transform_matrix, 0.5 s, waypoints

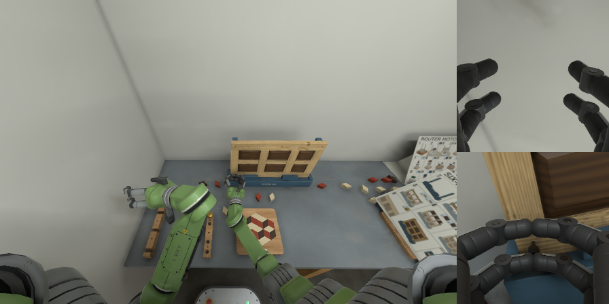R 650 -37 101, 100 -1 -1, -1 -98 -21, 0, tips 18 -6 131, 18 6 131, -18 6 131, -18 -6 131. L 397 285 370, 39 83 -40, -70 55 45, 66, tips 19 41 146, 18 -41 147, -18 -41 146, -18 41 146. Base. Head 0 45. Camera 113 0 831, 71 0 -71, 0 -100 0
right matrix: 0.006 -0.007 1.000 0.650 -0.207 -0.978 -0.006 -0.037 0.978 -0.207 -0.007 0.101; gripper: 0.000; thumb: 0.018 -0.006 0.131; index: 0.018 0.006 0.131; middle: -0.018 0.006 0.131; ring: -0.018 -0.006 0.131
left matrix: -0.593 -0.704 0.392 0.397 -0.106 0.550 0.828 0.285 -0.798 0.450 -0.400 0.370; gripper: 0.066; thumb: 0.019 0.041 0.146; index: 0.018 -0.041 0.147; middle: -0.018 -0.041 0.146; ring: -0.018 0.041 0.146
base: 0.000 0.000 0.000
head: -0.001 0.785

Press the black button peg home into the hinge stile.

right matrix: 0.007 -0.008 1.000 0.668 -0.207 -0.978 -0.006 -0.037 0.978 -0.207 -0.008 0.100; thumb: 0.018 -0.004 0.129; index: 0.018 0.001 0.128; middle: -0.018 0.002 0.129; ring: -0.018 -0.002 0.129
left matrix: -0.593 -0.703 0.391 0.397 -0.105 0.550 0.829 0.285 -0.798 0.450 -0.400 0.370
